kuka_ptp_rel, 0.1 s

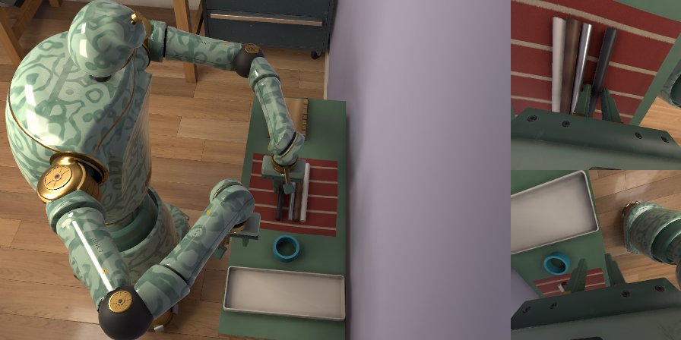R joints 115 56 -100 123 -114 98 -54, 450 -215 106, 0 8 -100, -100 0 0, 33. L joints 93 9 -88 79 113 -107 14, 543 1 17, 0 1 -100, -100 1 0, 20. Torso joints 203. Base. Camera 555 -717 1133, -7 57 -82, 99 12 0

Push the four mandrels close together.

R: PTP_REL {A1 -0.03, A2 -0.02, A3 -0.02, A4 -0.10, A5 0.01, A6 -0.03, A7 -0.08}
L: PTP_REL {A1 0.49, A2 -0.67, A3 0.50, A4 -2.28, A5 0.68, A6 -0.58, A7 -1.38}
L: GRIP(40.6)
